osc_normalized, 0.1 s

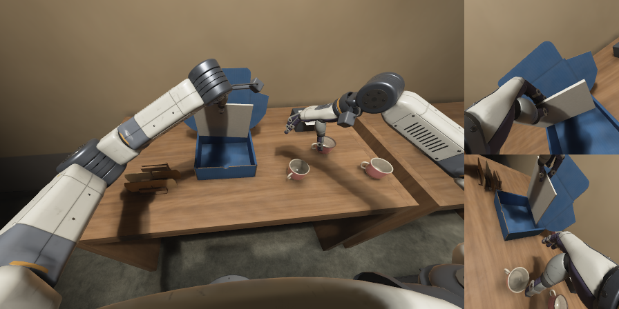R 501 -280 991, 0 0 -100, 77 64 0, 96, tips 15 -12 123, 21 106 124, 4 106 125, -13 107 122, -28 104 102. L 618 -22 1046, 26 -2 -97, -97 4 -26, 0, tips 14 -38 124, 24 -52 126, 6 -54 125, -10 -42 56, -22 -42 51. Base. Camera 127 -8 1378, 65 -7 -76, -10 -99 0

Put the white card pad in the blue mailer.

[0.000, 0.000, 0.000, 0.000, 0.000, 0.000, -1.00, 0.000, 0.000, 0.000, 0.000, 0.000, 0.000, 0.000, 0.000, 0.000, 0.000, 0.000, 0.000, 0.000, 0.000, 0.000, 0.020, -0.003, -0.031, -0.014, -0.013, 0.056, 1.00, 0.000, 0.000, 0.000, 0.000, 0.000, 0.000, 0.000, 0.000, 0.000, 0.000, 0.000, 0.000, 0.000, 0.000, 0.000, 0.000, 0.000, 0.000]
